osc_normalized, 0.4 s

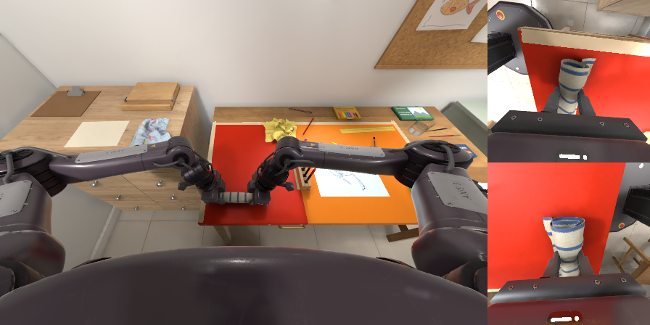R 371 -33 796, 0 28 -96, -100 -1 0, 31. L 374 87 796, 0 -27 -96, 100 1 0, 32. Base. Head 0 56. Camera 127 0 1410, 56 0 -83, 0 -100 0

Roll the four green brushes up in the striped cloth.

[0.000, 0.000, 0.000, 0.000, 0.000, 0.000, 0.48, 0.000, 0.000, 0.000, 0.000, 0.000, 0.000, 0.46, 0.000, 0.000, 0.000, 0.000, 0.000]
